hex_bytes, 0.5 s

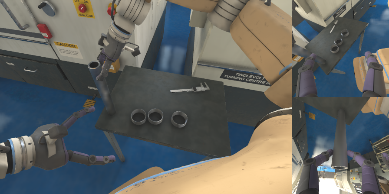R -159 338 359, -55 83 -11, 20 0 -98, 34, tips 0 -26 146, 0 24 146. L -124 363 150, 61 62 50, 47 23 -85, 126, tips 0 75 146, 0 -74 147. Camera 1355, 0 80 60, 100 0 0

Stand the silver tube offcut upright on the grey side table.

8347F574580080080095280072681480090481A7FF8007FF800800800000800800800800800800
